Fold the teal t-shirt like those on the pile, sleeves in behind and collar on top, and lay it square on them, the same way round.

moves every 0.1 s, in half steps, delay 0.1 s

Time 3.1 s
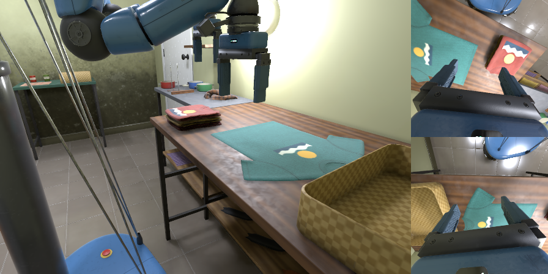C520 R518528383500600500436500577094e442493377 L500513470500600500437500577094e424479464

hold
B502497498
B506488494
B512476488
B518465483
B522456478
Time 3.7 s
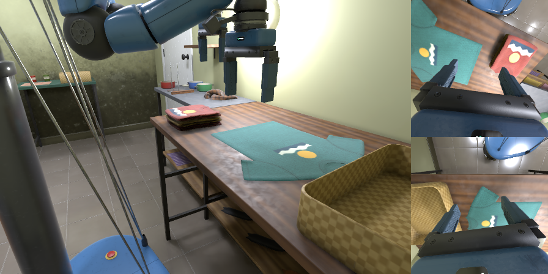C520 R523527378501600499438501579094e446493374 L507512465501600499439501579094e431479462

L513504493 B525450475
B527446473
B527446472
B525449474
B523454476
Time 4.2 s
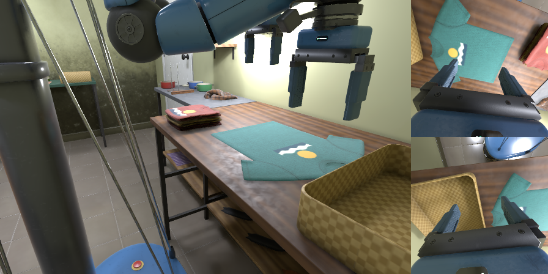C520 R553528347499600500448500585094e476493352 L547513435500600500448500585094e471479440

B519461480
B515470484
B510481490
B504492496
hold
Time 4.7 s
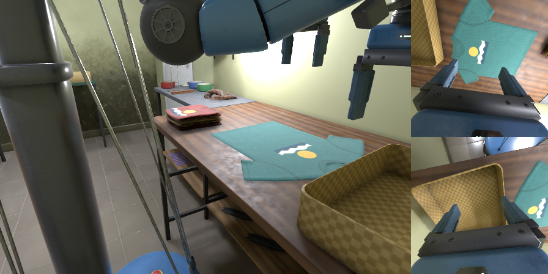C520 R565528331499600500452499588094e488493341 L564513420499600500452499588094e487479430

hold
hold
hold
hold
B500500500 E501500
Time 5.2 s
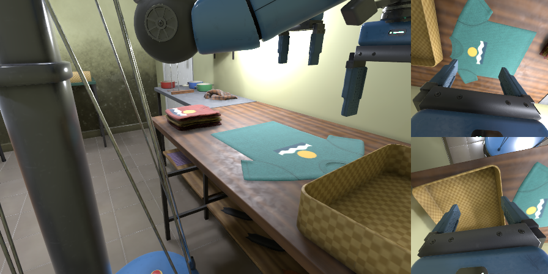C520 R563527333500600500452500588094e488493341 L561513421500600500452500588094e486479430

E516500
E545499
E578499
E602498
E609498
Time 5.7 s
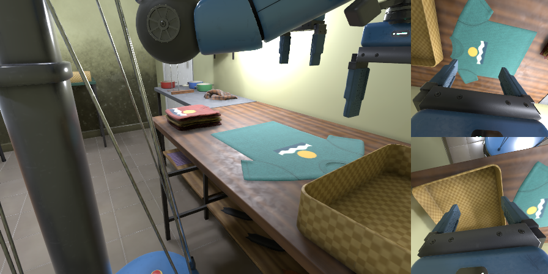C520 R563527333500600500452500588094e488493341 L562513421500600500452500588094e487479430

E597498
E568499
hold
hold
hold
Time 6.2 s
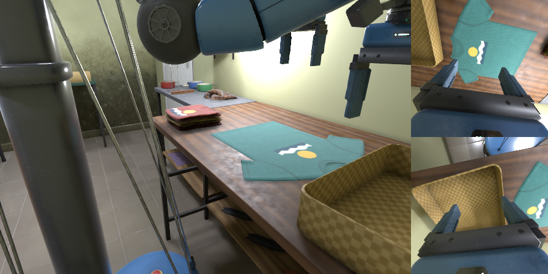C520 R563528333500600500452500588094e488493341 L562513421500600500452500588094e486479430

hold
hold
hold
R501500503 L499500502
R496500517500508500500 L491506511500506500500
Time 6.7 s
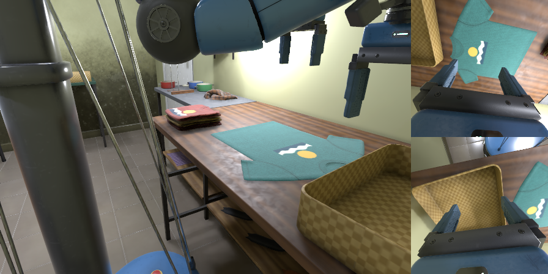C520 R563528333500600500452500588094e488493341 L562513421500600500452500588094e486479430

R493500532500514500496 L482512519500514500496
R494500542500518500500 L479516524500518500500
R492500548500520500493 L477518528500520500493
R493502550500522500500 L473522530500524500500
R495504552502524501500 L473522533500524500494
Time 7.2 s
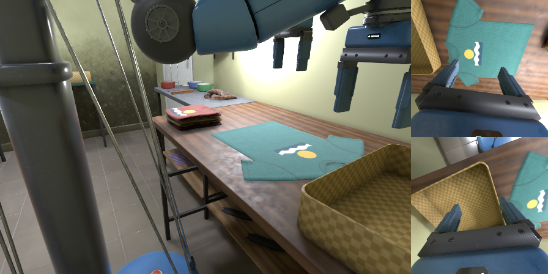C520 R561528344500600499468501595087e485493341 L556518428500600500469500595087e480483433

R493504553503526499500 L472524534500526500500
R494504556501528498494 L470528535500528500497
R494506556500530500500 L468530537500528500500
R496508557502530501497 L470530538500530500496
R497510555502532501500 L467532538500532500500
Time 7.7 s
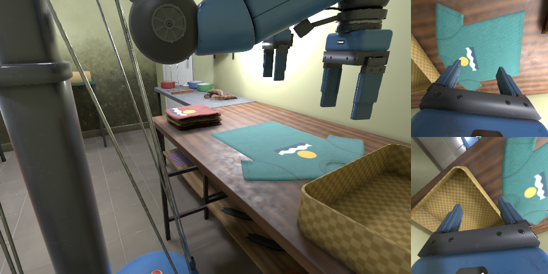C520 R560530358500600499493501600078e485493340 L549525437500600499492501600077e472486436

R497512551500532500496 L467534538501532498497
R498512549501532498500 L469534539503532499500
R501512546503534499496 L469536539502534501496
R502514540502534501500 L467536538500534500500
R505516537500534500500 L467538538500534500500
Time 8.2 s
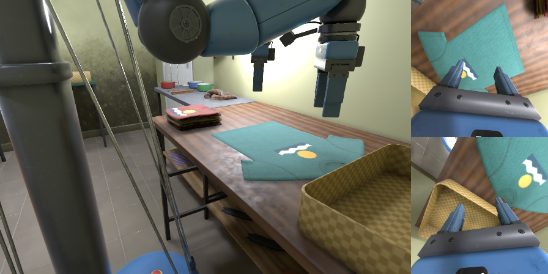C520 R560534373500600500527500596070e489493341 L539536449500600500528500596070e460490439

R508518532500534500500 L470538538500532500500
R508522527502532501495 L470538538500532500495
R507528526503532499500 L471538536502532501500
R507534526501532498500 L474538536502532501500
R507538522500530500500 L473538533500532500500
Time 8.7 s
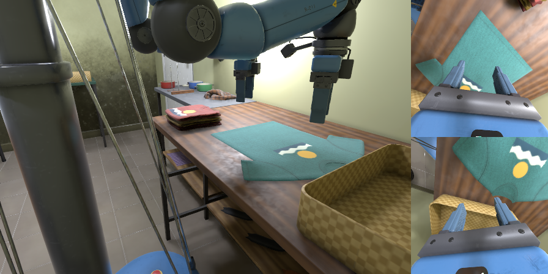C520 R562541381500600500556500583065e493493343 L531546460500600500556500583065e454492440

R507542522500530500496 L475538531501530498495
R508544520500530500500 L477536531501528498500
R506544516500528500500 L477536528500528500500
R507544514501524498500 L481534526500526500500
R508544513501524498496 L482532524502524501497
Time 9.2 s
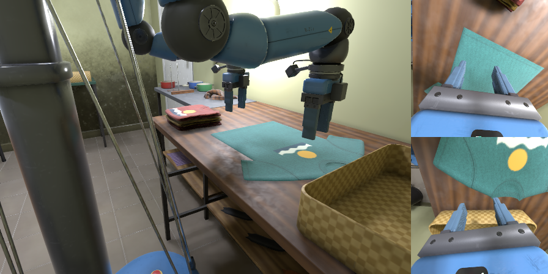C520 R564552386500600500575501566061e495493345 L525556467500600499575500566060e450492440

R508542510500522500500 L483530522502522501500
R507540507500520500500 L484528521500520500500
R507536504501518498500 L488524518500518500500
R505528503501516498500 L490520515501514498500
R503516502 L494512508501508498500
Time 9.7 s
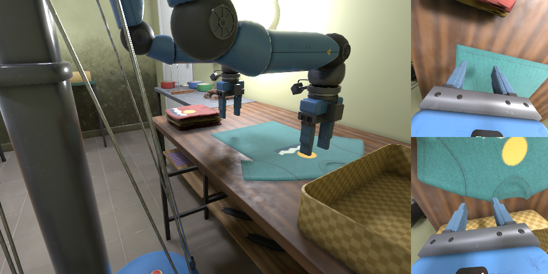C520 R566564388500600500587500550057e498493347 L521564473500600500587500550057e449493441

L496504502
hold
hold
R498504499 L500504500
R500518500e500518500 L500518500e500518500
R500534500e500536500 L500532500e500536500
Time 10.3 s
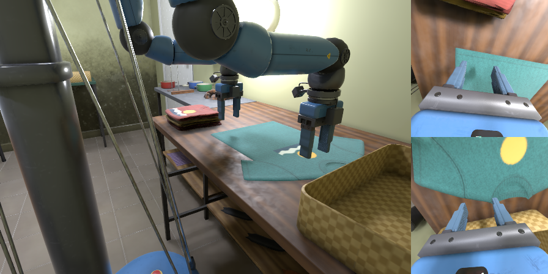C520 R566566388500600500588500548057e499494347 L520566474500600500588500548057e448494441

R500540500e500542500 L498540499e500542500
R500536500e500540500 L500536500e500540500
R500524500e500530500 L500526500e500530500
hold
hold
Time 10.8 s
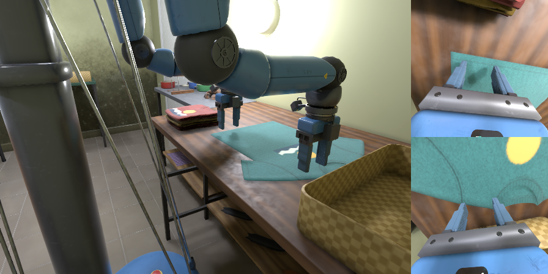C520 R566575388500600500588500548057e499503347 L520575474500600500588500548057e448503441

hold
hold
R500502500
hold
R502506501 L502506501
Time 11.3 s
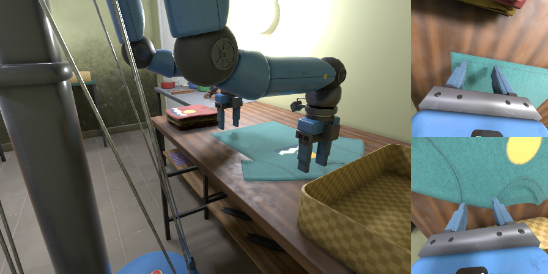C520 R566575388500600500588500548057e499503347 L520575474500600500588500548057e448503441

R502510501 L501510503
R502510501 L501510503
R502510501 L501510503
R502510501 L502510504
R502510501502502501500 L502510504500502500500
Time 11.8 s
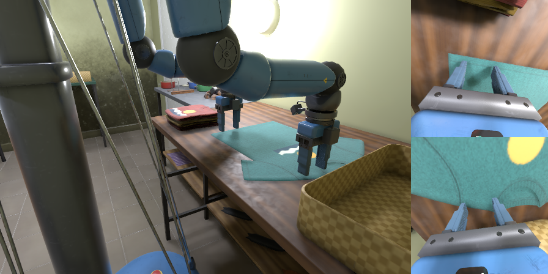C520 R566577389500600500588500548057e500502348 L520577474500600500588500548057e449502441

R502510501 L501508503
R503508502 L501508503
R502504501
hold
L500500500500500500497
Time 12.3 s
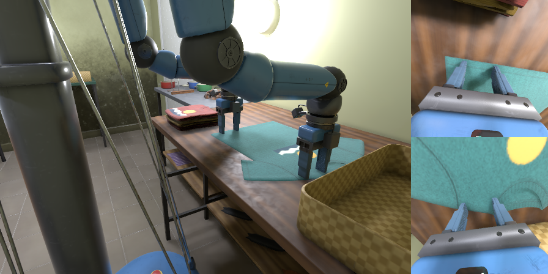C520 R567580389500600501588500547057e501502348 L521580475500600500588500547057e450502442

L500500500500500500496
L500498500500500500508
hold
L500500500500500500503
hold
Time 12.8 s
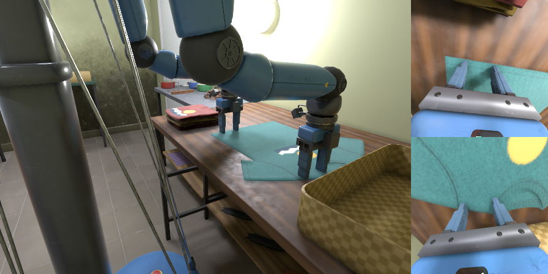C520 R567580389500600501588500547057e501502348 L521580475500600500588500547056e450502442

hold
R500500500
R500504500 L498502499
R500506500 L498506499
R500504500500500500497 L500506500
R500506500500500500496 L500506500
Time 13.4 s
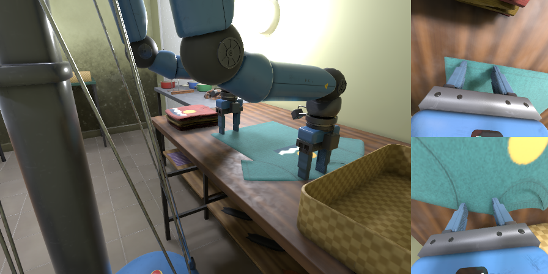C520 R567581389500600501588500547057e501502348 L521580475500600500588500547056e450502442

R500506500500500500509
hold
R500506500 L500506500
hold
hold
R498508499499500502492 L500506500499500502490
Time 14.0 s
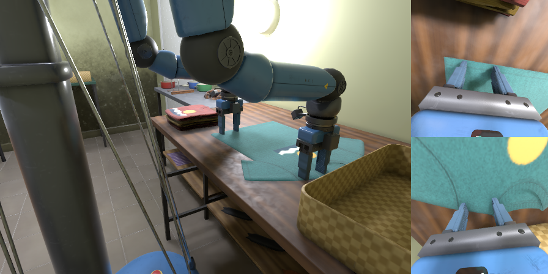C520 R567581389500600501588500547056e501502348 L521581475500600500588500547056e451502442

L500506500499500502490
R498506499 L500506500500500500490
hold
hold
hold
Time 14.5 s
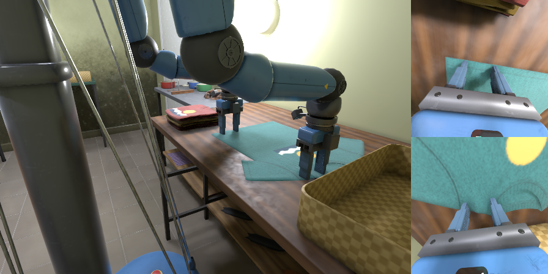C520 R567581389500600501588500547048e501502349 L521581475500600500588500547047e451502442

R498508499500500500494 L498506499500500500496
hold
R498506499
L498508499
R498506499499500502494 L498508499499500502493
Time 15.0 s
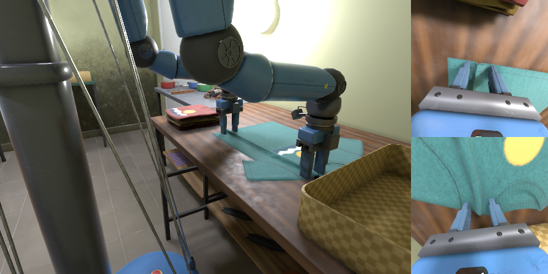C520 R567581389500600501588499547043e501502348 L521581475500600500588500547043e451502442

L498506499
R498508499
hold
R498506499499500502493 L498506499500500500494
hold
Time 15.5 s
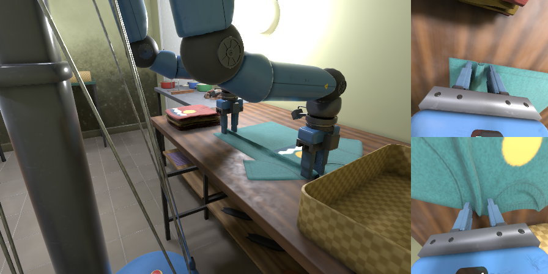C520 R567581389500600501588500547030e501502349 L521581475500600500588500547031e451502442

hold
R498508499
R498508499500500500494 L498508499497500501493
hold
hold
L500506500
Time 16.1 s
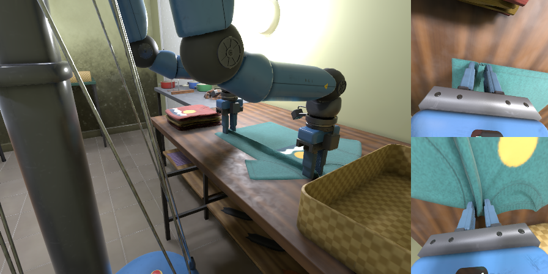C520 R567581389500600501588499547024e501502349 L521581475500600500588500547024e451502442

R497506498499500502494 L498506499500500500494
L498508499
hold
R498508499
R498508499499500502493 L498506499499500502493
hold
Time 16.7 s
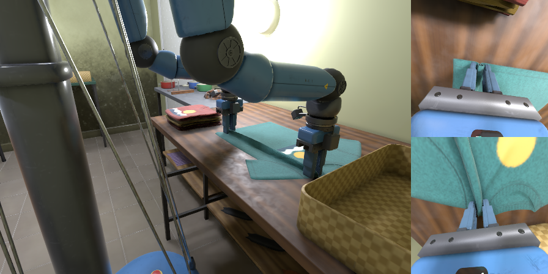C520 R567581389500600501588499547019e501502349 L521581475500600500588500547019e451502442

hold
L500508500
R497506498499500502495 L498508499500500500494
hold
R498508499
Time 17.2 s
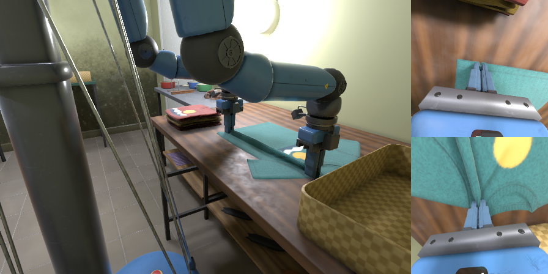C520 R567581389500600501588500547006e501502349 L521581475500600500588500547006e451502442

L497506501
hold
hold
hold
hold
L500508500
hold
L498506499
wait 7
L500508500
hold
hold
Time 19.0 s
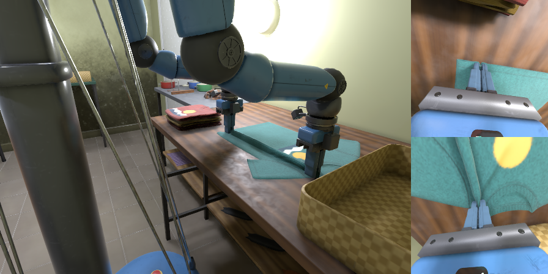C520 R567581389500600501588500547006e501502349 L521581475500600500588500547005e451502442

L498506499
R498510499
hold
R499508497
hold
R498508499 L500508500
hold
L498506499
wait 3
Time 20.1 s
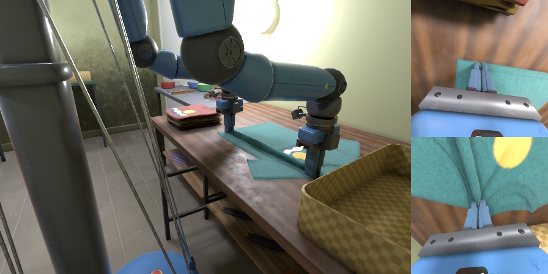C520 R567581389500600501588500547006e501502349 L521580475500600500588500547005e451502442

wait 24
R499500497 L500500500
R499492497 L499492502
R502484501 L501486503
R503478502498500499500 L503480502
R503476499 L503476502
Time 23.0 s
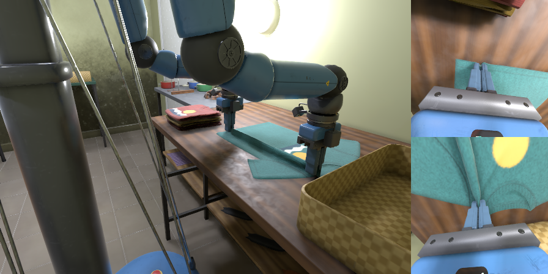C520 R568578389500600500588500547006e501502348 L521578475500600500588500547005e450502442

R504474501 L503474502500498500500
R505472503 L505472503
R507470504 L507470504
R508468503 L508470506
R509468504 L508468506
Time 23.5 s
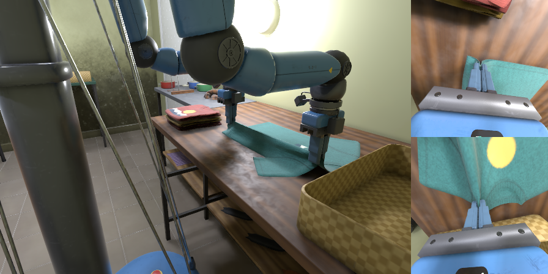C520 R569570390500600500588500547006e501502348 L522570476500600500588500548005e451502442

R511466505501500498500 L508466506501500498500
R511464505502500497500 L511464505502500497500
R513462506502500494500 L514462507503500495500
R513462509502500494500 L516462508503500495500
R515462510502500497500 L516462508502500497500
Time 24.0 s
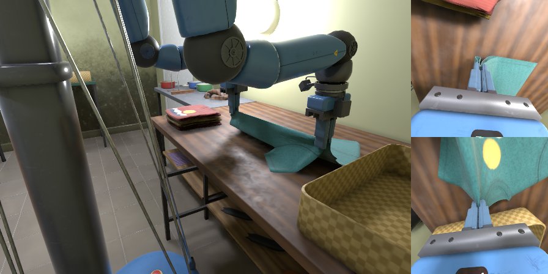C520 R572560391503600501588497547006e502502349 L526560478503600502588497548005e452502443

R518462509502500497500 L518462509502500497500
R518464509502500497500 L518464509502500497500
R516466508502500497500 L515466510502500497500
R514466507503500495500 L513468509503500495500
R514468507503500495500 L514468507503500495500
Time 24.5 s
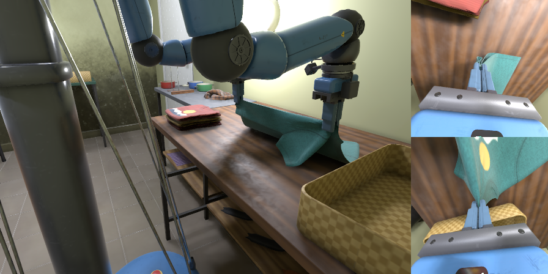C520 R577550394507600503588492547006e505501351 L530550481506600504588492548005e455501444

R513470506502500494500 L513470506503500495500
R513472506502500494500 L512472508502500494500
R511474505503500495500 L510474507501500496500
R511476505502500497500 L511474505502500497500
R510478507502500497500 L511478505503500495500
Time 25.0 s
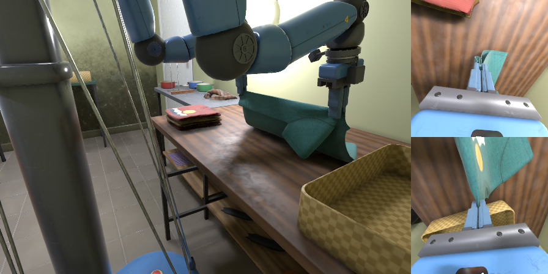C520 R580542396512599506587487547006e506501352 L534542483511599506587487547005e456501445

R508480506502500497500 L508480506
R508482503502500497500 L507482504502500497500
R508484503 L507486504502500497500
R503492502501500498500 L503492502
hold
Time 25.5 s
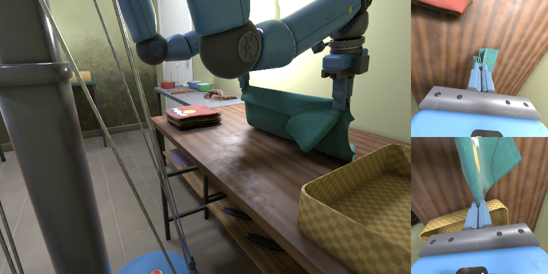C520 R583537397515599508587483547006e508500353 L536538484515599508587483547005e458500446

hold
hold
hold
hold
hold
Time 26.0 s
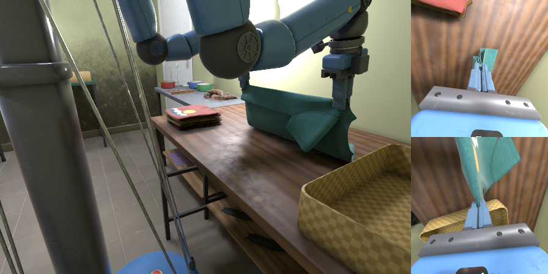C520 R583538397515599508587483547006e508501352 L536538484515599508587483547005e458500446

hold
hold
R500498500
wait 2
R498504499499500497500 L498504499501500498500
R497510498501500496500 L495510497502500497500
R493514496503500495500 L493514496503500495500
R492514494504498493500 L493514496503500492500
R490516493504498493500 L490516493503500492500
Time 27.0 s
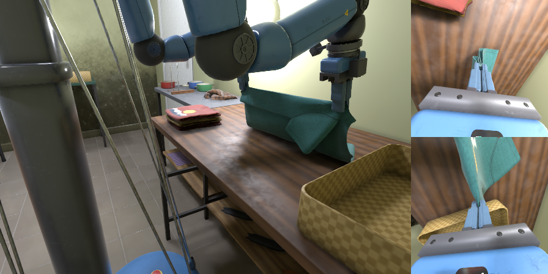C520 R582540397518598509586480547006e504502350 L535540483517598510586480547005e454501444

R489516495503500492500 L487516494504500493500
R487516494504500491500 L486516493506500492500
R486514493506500492500 L486514493504500491500
R482512491504500493500 L482512491504500491500
R481512490503500492500 L481512490506500492500
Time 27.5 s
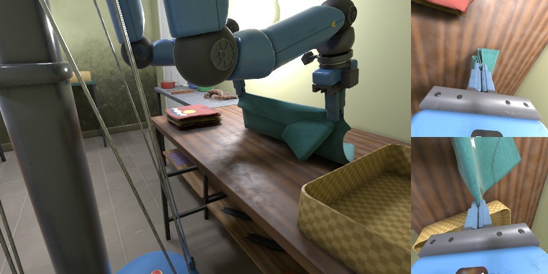C520 R579544395524596513584472546006e498503346 L532544481524596513584472546005e447503440

R477512487504500491500 L477512487504500493500
R474510485506500492500 L474510485504500493500
R469510485506500492500 L469510485506500492500
R466510482506500492500 L466510482504502491500
R466510482504500491500 L466510482504502491500
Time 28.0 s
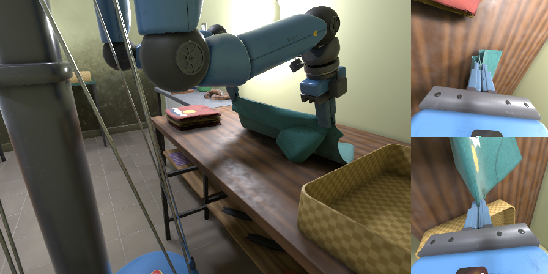C520 R571548391533593517581463545006e483503338 L524548477532593518582463544005e432503433

R466510482504500491500 L466512482506500492500
R469514482506500492500 L469514482506498492500
R471516483506500492500 L471516483504500491500
R469520485504500491500 L469518485504500491500
R468522483504500491500 L469522485506500492500
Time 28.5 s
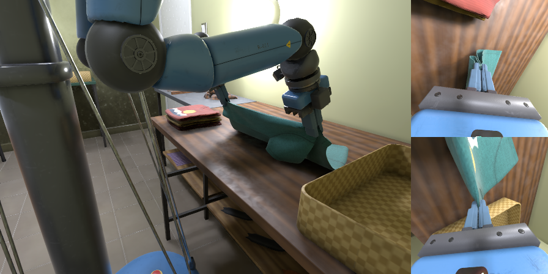C520 R562552386541589522578454543006e470501329 L516552472540589522578454542005e417501427

R469524482506500492500 L471524483507500490500
R471524483507500490500 L471526483505500489500
R471526486506500492500 L469526485504500491500
R471528486506500492500 L471526486506500492500
R474528485504500491500 L474528485504500493500
